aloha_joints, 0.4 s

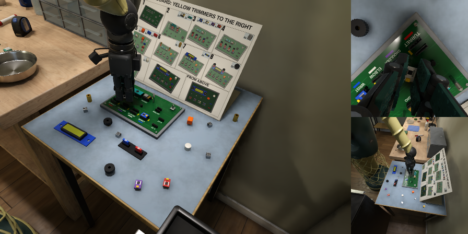R joints 139 -8 9 104 0 -34 53, 726 -89 55, -1 0 -100, 67 75 -1, 15. Torso joints 555. Base. Camera 474 -585 494, 50 52 -70, 77 -63 9
[2.422, -0.132, 0.150, 1.823, 0.004, -0.598, 0.924, 0.14, 0.555, 0.000, 0.000, 0.000]

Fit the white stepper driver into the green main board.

[2.426, -0.167, 0.025, 1.842, 0.199, -0.597, 1.216, 0.06, 0.555, 0.000, 0.000, 0.000]
